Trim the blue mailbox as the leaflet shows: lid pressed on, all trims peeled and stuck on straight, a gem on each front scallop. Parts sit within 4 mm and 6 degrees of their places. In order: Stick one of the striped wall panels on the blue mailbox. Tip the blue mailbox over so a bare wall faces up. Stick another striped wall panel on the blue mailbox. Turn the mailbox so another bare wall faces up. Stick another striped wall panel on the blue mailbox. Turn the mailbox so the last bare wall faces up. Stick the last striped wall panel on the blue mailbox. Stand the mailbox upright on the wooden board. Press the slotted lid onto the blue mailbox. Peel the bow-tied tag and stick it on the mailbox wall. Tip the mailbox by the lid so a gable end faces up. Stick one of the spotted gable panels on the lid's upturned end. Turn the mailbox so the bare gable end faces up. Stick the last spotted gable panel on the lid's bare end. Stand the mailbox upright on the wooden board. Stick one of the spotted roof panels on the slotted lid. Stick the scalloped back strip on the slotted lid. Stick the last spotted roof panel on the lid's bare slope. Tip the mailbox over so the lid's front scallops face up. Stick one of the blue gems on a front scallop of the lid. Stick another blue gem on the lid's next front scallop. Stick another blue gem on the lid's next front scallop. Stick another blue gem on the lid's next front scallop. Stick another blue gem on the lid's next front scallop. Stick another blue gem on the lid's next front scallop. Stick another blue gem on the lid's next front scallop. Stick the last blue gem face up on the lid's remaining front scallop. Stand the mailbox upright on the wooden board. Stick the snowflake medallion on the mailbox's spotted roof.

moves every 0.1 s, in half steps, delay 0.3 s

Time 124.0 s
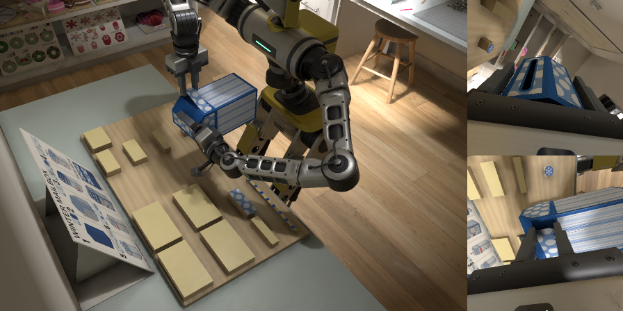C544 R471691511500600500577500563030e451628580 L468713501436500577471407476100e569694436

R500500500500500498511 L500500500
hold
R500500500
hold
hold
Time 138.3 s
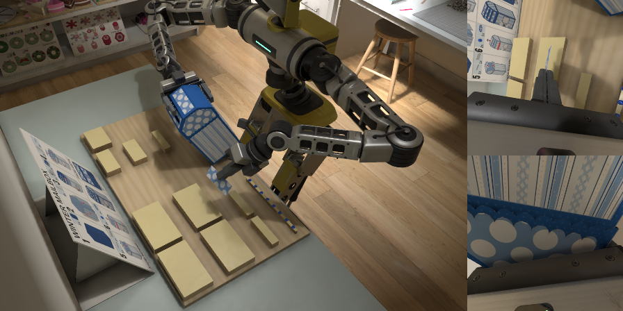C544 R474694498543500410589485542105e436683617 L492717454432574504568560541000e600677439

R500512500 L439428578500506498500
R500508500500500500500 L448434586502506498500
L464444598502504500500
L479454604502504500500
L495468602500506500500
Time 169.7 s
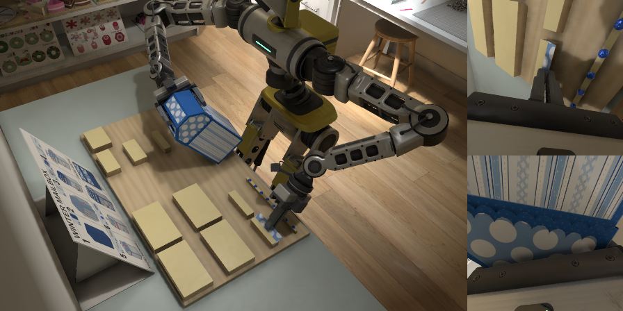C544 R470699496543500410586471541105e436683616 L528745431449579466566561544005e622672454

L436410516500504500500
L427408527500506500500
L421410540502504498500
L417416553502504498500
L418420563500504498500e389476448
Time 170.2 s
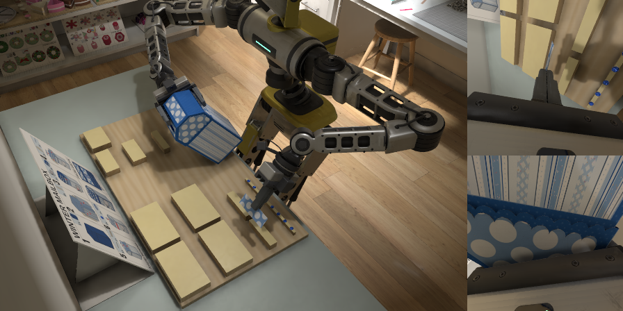C544 R470699496543500410587471541105e436683616 L516724433449579467567561542000e617672450

L422426572500504498500e382466455
L423432578500504500500e378458467
L423440584502504500500e372454482
L426442590502504498500e366446497
L431446597500506498500
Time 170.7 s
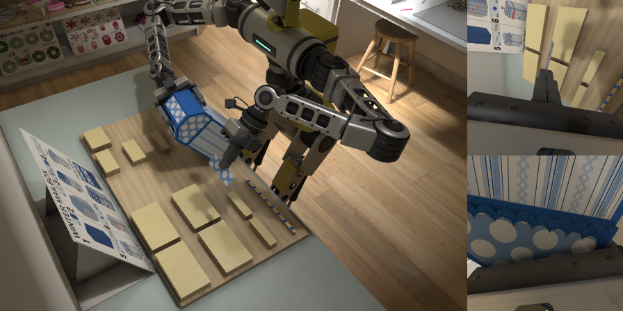C544 R470699496543500410587471541105e436683616 L494702450449581470570559540000e590667436

L437452604500506500500
L445462609500506500500
L456472614
L472482609502504500500e407458554
L482490600502504500500
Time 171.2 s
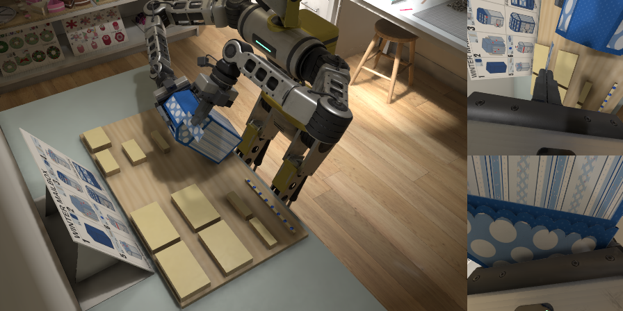C544 R470699496543500410586471541105e436683616 L476688475449581472572558538000e555654436

L493496574502504500500
L499500549
L501502522500502500500
L501500508
L500500500
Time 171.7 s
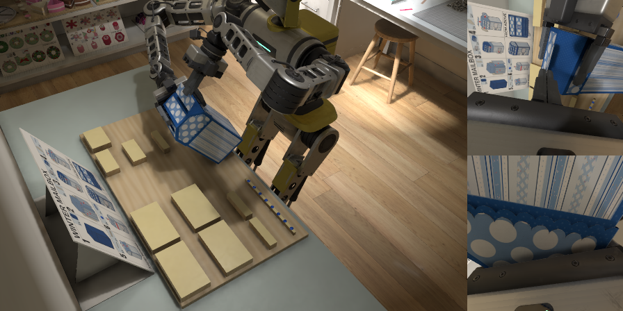C544 R470699496543500410586471541105e436683616 L470684500449582475574557536000e531644449

hold
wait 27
L500506500
L498512500
L498516500
L500516500500500500520
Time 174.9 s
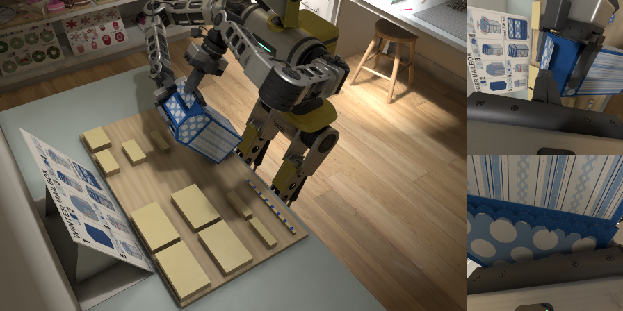C544 R470699496543500410586471541105e436683616 L470684502448582475574557535000e529644451

hold
hold
hold
L500500500
L500502500503498495500
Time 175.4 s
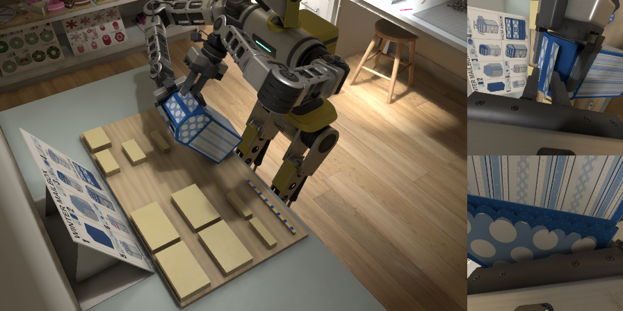C544 R470699496543500410586471541105e436683616 L470688502448582475574557535020e529645451

L502506502506498489500
L502508502511500478500
L504510501515502467500
L504510501519500463500
L505510503520500461500
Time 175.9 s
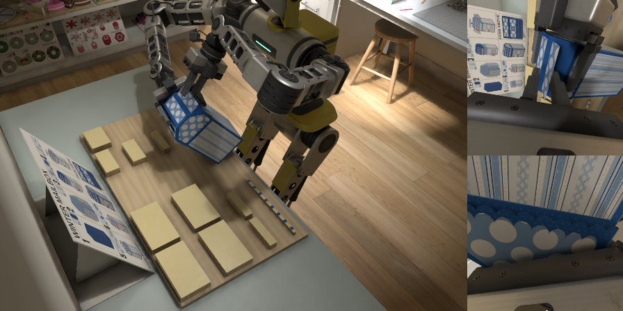C544 R470699496543500410586471541105e436683616 L470688502452584476576554537020e529646451

L505508503519500461500
L504506501515500465500
L502504500512500474500
L502504502508500483500
hold
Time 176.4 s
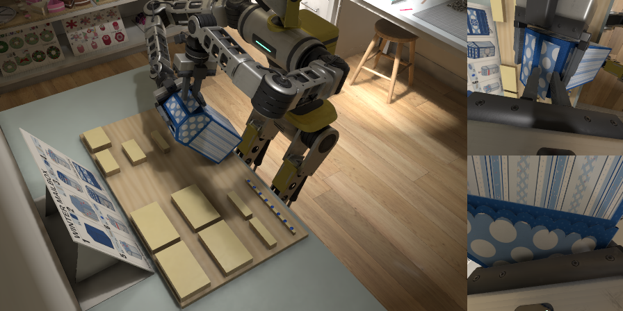C544 R470699496543500410586471541105e436683616 L472690503483598492588519543020e525650452

L500500500502500498500
hold
hold
hold
hold
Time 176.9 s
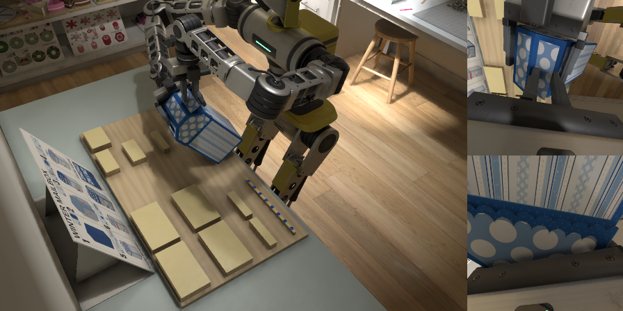C544 R470699496543500410586471541105e436683616 L472691503497600498590503544020e522651453

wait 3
L500502500
L502504500
L502506502
L502506502
hold
L500504500
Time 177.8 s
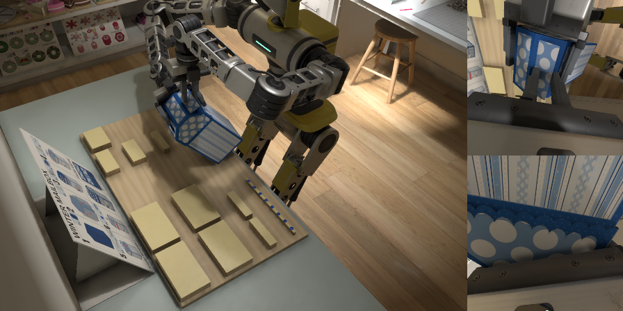C544 R470699496543500410586471541105e436683616 L472691503497600499590503544020e523652453

hold
L500504500500500500503
L502502500
hold
hold
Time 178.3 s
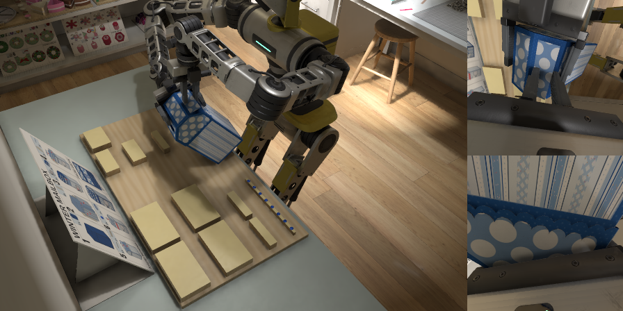C544 R470699496543500410586471541105e436683616 L472692503497600498590503544021e523652453

L498500500
L498506500
L498510500
hold
hold
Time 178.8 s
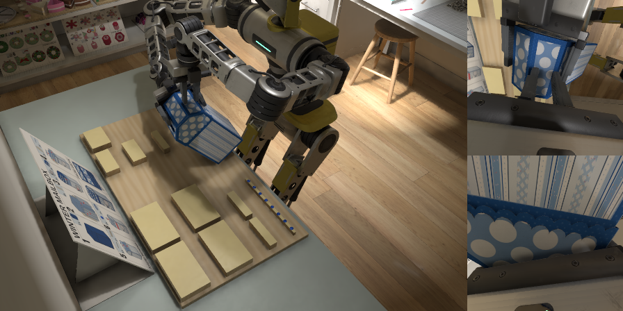C544 R470699496543500410586471541105e436683616 L472692503497600498590503544024e523652453

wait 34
L502498498
L505488495
L521476489
L537470478500498500495e538474480
L560482465500496500500e558480465
L576502452500496498500e572502453
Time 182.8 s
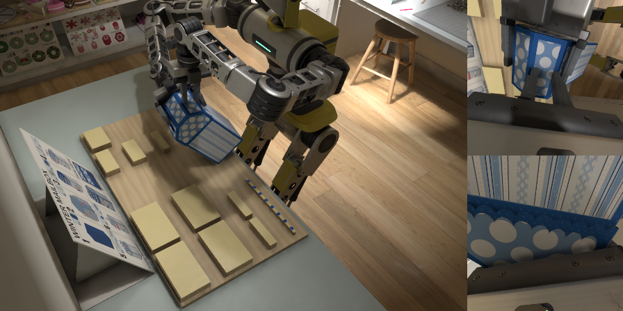C544 R470699496543500410586471541105e436683616 L473692503497600498590503544024e523652452

L583532447502496498500e581524448
L583558447502494498500
R500494500 L578576450500494498500
R500486500 L572588453500494498500
R502476502498500502500 L565596458502496498500
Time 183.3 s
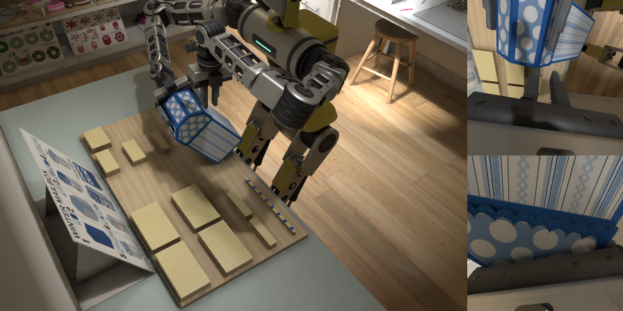C544 R470699496543500410586471541105e436683616 L489691493497600499589503546019e539651442

R504470501497500507500 L557602463502496498500
R507472503494500515500 L548606469500494498500
R513476506489500524500 L543608474500494498500
R520480511483500535500 L533604479500496498500
R524484515478500546500 L526592484500496498500e531532502
